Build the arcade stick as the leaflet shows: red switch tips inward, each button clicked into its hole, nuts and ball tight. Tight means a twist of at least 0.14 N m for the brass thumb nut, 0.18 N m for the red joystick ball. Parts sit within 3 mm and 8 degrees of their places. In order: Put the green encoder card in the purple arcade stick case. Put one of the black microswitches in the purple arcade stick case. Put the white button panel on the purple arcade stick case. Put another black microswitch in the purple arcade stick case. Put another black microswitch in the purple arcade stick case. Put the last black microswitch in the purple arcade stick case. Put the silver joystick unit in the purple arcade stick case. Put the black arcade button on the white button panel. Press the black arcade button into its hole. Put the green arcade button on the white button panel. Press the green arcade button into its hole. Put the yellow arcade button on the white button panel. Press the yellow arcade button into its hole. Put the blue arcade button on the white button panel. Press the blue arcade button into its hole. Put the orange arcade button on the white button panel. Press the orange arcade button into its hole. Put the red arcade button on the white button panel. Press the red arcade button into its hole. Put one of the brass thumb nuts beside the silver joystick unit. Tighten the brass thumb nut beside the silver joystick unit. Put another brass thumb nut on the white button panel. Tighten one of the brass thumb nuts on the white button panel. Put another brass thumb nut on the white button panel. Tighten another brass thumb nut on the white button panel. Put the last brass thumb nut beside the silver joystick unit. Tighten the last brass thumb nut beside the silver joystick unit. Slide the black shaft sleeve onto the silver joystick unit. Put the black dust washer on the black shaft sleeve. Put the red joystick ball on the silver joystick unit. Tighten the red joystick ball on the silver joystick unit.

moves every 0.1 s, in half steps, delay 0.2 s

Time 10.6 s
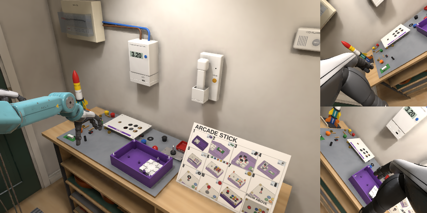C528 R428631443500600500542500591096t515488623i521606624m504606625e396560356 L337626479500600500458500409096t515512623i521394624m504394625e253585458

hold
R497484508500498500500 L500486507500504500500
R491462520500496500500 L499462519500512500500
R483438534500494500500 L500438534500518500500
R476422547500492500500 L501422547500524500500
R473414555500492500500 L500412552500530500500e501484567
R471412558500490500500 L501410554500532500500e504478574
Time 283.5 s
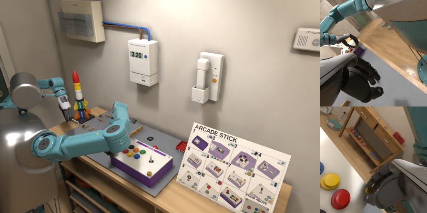C528 R441687485500600500438500421013t515532624i524561625m506561625e457636437 L362675550500600500432500573015t515468624i524438625m506439625e283644597

R500500500500608500500t501511497m500496498
R500500500500608500500
R500500500500610500500t501509497
R500500500500610500500t501508498m500497499
R499500502500608500500t501507498i499496498
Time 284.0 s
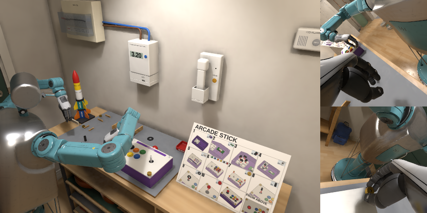C528 R441687485500600500401500511013t515532624i524560625m506561624e452648416 L361675550500600500432500573015t515468624i524438625m506439625e283644597

R499500502500608500500
R500500500500608500500e449564441
R500500500502610501500t501509497
R499500502502606501500t501508498
R500500500501572503500t500503499i500498500m500499500
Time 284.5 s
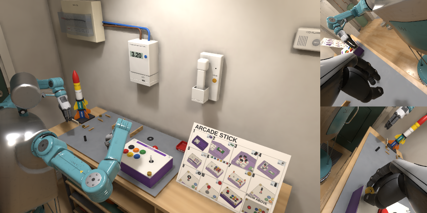C528 R441687485501600500457501590013t515532624i523560625m506561625e439664398 L361675550500600500432500573015t515468624i524438625m506439625e283644597

Rt500499500i500501500m500501500
R502500501500470500500t500499500m500501500e510496510
R500500500498420499500t500499500i500502500m500502500
R500500500500396500500t500498500i500503500m500503500
R500502500499390502500t500497500i500503500m500503500
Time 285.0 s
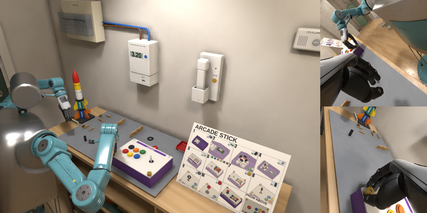C528 R441687485500600500480500598016t515530624i524562625m506562625e439664398 L361675550500600500432500573015t515468624i524438625m506439625e283644597

R502500501500390500500
R500500500500392500500i500502500m500502500
R499500502500392500500
R499500502500390500500i500501500
R500500500500390500500e530448584 Le500498500
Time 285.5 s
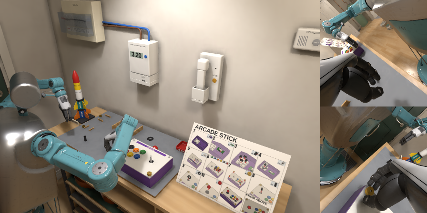C528 R441687485500600500406500535023t515527624i524565625m506566625e451648414 L361675550500600500432500573015t515468624i524438625m506439625e283644597

R500500500500392500500t500502500m500499500
R502498501500392500500t500505500i500496500m500496500
R500500500500392500500e509466572
R500500500500392500500t500504500i500496500m500496500
R500500500500394500500t500501500i500501500m500501500e502476549
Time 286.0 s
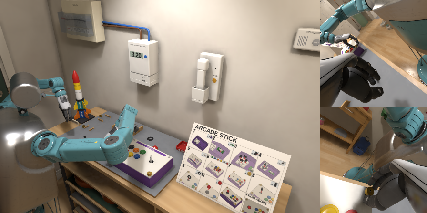C528 R441687485500600500421500439019t515530624i524564625m506564625e457638436 L361675550500600500432500573015t515468624i524438625m506439625e283643597

R499500502500428500500t500506498i500499499m500499499e499478527
Rt501512496i499496499m500496498
R500500500502530501500t501515495i499494498m500494497
R498500499500578500500t501513496m500495498
R499500497500604500500t501513496i499494498m500494498e497518450
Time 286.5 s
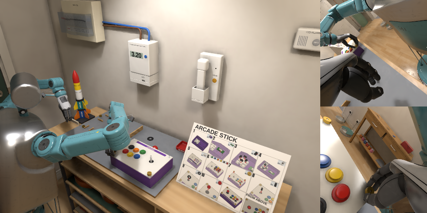C528 R441687485500600500469500405014t516533624i523562625m506562624e457634442 L361675550500600500432500573015t515468624i524438625m506439625e283644597

R498500499500610500500i499495499
R498500499500612500500
R498500499500610500500e482538418
R497500501500610500500
R497500501500610500500
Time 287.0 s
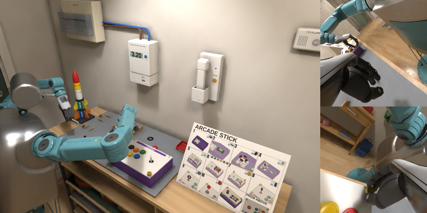C528 R441687485500600500402500481013t515533624i523561625m507561624e455641425 L362675550500600500432500573015t515468624i524438625m506439625e283643597

R500500500502608501500
R500500500502608501500
R499500502500610500500
R499500502500610500500
R499500502500610500500e452556454
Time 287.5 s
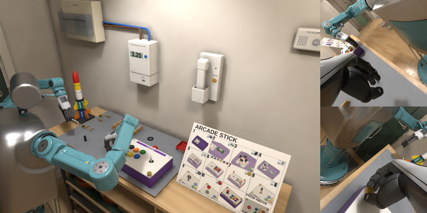C528 R441687485500600500425500566013t515533624i523561625m507561624e445658403 L361675550500600500432500573015t515468624i524438625m506439625e283643597

R499500502500606500500t501511497i500497499m499496499
R501500503502572501500t500505499i500499500m500498500
R502500501502530501500t500499500i500501500m500501500
hold
Rt500499500i500502500m500502500
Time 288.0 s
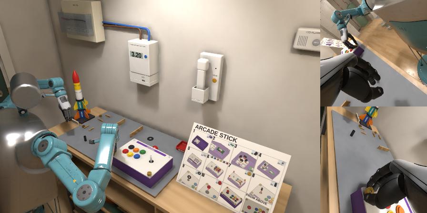C528 R441687485500600501497499600014t515531624i524561625m506561625e436667395 L361675550500600500432500573015t515468624i524438625m506439625e283644597

Rt500499500i500503500m500503500
Rt500499500
Rt500499499
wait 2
Rt500499500i500501500m500501500
Rt500499501m500502501
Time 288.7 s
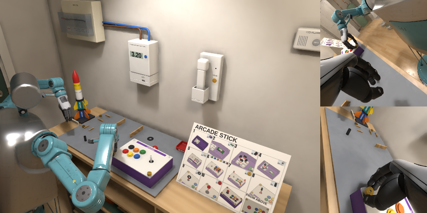C528 R441687485500600500498500600022t515528624i524565625m507566625e436667395 L361675550500600500432500573015t515468624i524438625m506439625e283644597

Ri500502501
Rt500499501
hold
R500500500500496500500
R498500499500466500500
R498500499500428500500
R500500500500406500500
R502500501500400500500
R502500501500400500500
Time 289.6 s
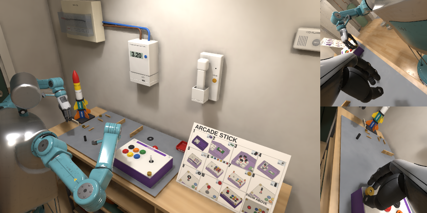C528 R441687485500600500455500589024t515527625i524567626m507566625e440662399 L361675550500600500432500573015t515468624i524438625m506439625e283644597

R499500502500400500500
R499502502500400500500
R500502500500400500500e538442575 Le500500500
R500500500501400498500
R502498501501400498500
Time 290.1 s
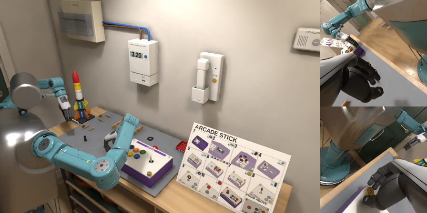C528 R440687485499600500404499527024t515527625i524567626m507566625e452648416 L361675550500600500432500573015t515468624i524438625m506439625e283644597

R502502501500400500500e519458575
R500500500500402500500
R500498500501402498500
R500500500500400500500
R500502500500400500500e501474551
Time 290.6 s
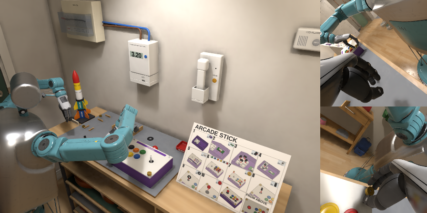C528 R441687485500600500421500439024t515527625i524567626m507566625e457638435 L361675550500600500432500573015t515468624i524438625m506439625e283644597

R499500502500404500500e495462536
R500498500500434500500
hold
R500502500500496500500
Rt500503500i500497500m500498500e497490501
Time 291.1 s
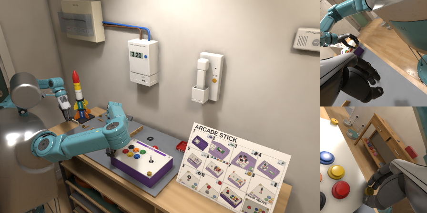C528 R441687485499600500485500401024t515527625i524567626m507566625e457632443 L361675550500600500432500573015t515468624i524438625m506439625e283644597

Rt500506500i500494500m500495500
Rt500506500i500494500m500495500
Rt500506500i500493500m500495500
Rt500500499i500493500m500495500
Rt500505498i500497499m500498499
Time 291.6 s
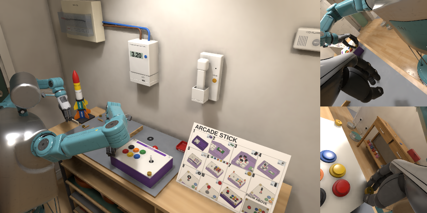C528 R441687485500600500485500401015t515531625i524561626m507562626e456631444 L361675550500600500432500573015t515468624i524438625m506439625e283643597

R500500500t502516495i498493497m499494497
Rt503527491i498489495m499490495
R500500500500502500500t503529488i497487494m499488494
R500500500500532500500i497486494
R501500498500570500500t504528489
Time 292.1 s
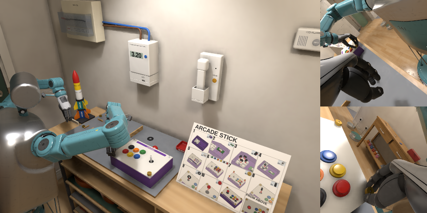C528 R441687485500600500484500401011t515533624i524559626m506560625e456631444 L361675550500600500432500573015t515468624i524438625m506439625e283643597

R499500497500592500500
R498498499500598500500e497518452
R498500499500598500500
R498500499500598500500
R498498499500598500500
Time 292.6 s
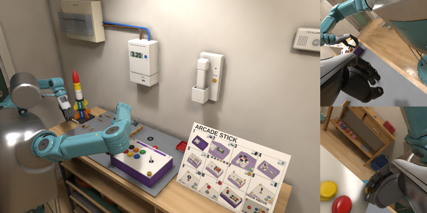C528 R441687485500600500425500434011t514533624i524560625m506560625e456636433 L362675550500600500432500573015t515468624i524438625m506439625e283644597

R498498499500596500500
R498500499500596500500
R498500499500596500500
R498500499502598501500
R500500500502598501500
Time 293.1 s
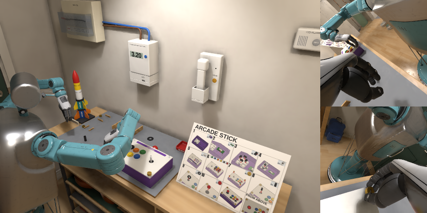C528 R441687485500600499404501527011t514533624i524559625m506560625e451648414 L361675550500600500432500573015t515468624i524438625m506439625e283644597

R499498502500588500500
R499498502500576500500
R499500502500572500500
R499500502500572500500
R499498502500570500500
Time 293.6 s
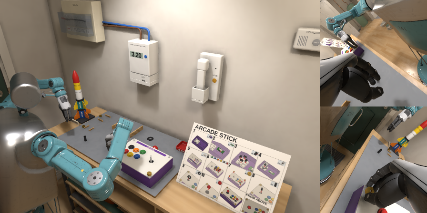C528 R441687485500600499445500584011t514533624i524560625m506559625e441661400 L361675550500600500432500573015t515468624i524438625m506439625e283644597

R499498502503568499500e474528481
R499500502503546499500
R499500502500520500500
hold
Rt507528489
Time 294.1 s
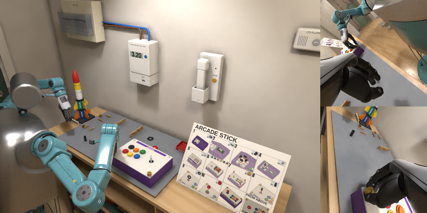C528 R441687485500600500496500600011t513533624i524559625m506560625e436667395 L361675550500600500432500573015t515468624i524438625m506439625e283644597

Rt506524491i498488496m500490496
Rt503510497i499495498m500496498
Rt499500500i500501500m500501500
Rt500499500
Rt500499500i500502500m500501500
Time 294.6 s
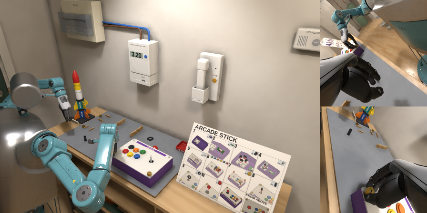C528 R441687485500600500497500600013t513531625i524559625m506560625e436666395 L361675550500600500432500573015t515468624i524438625m506439625e283644597

Rt500499500i500502500m500502500
Rt500496500i500505500m500505500
Rt502496499i500505500m500506500
Rm500503500
Rt502499500i500502500
Rt501500500
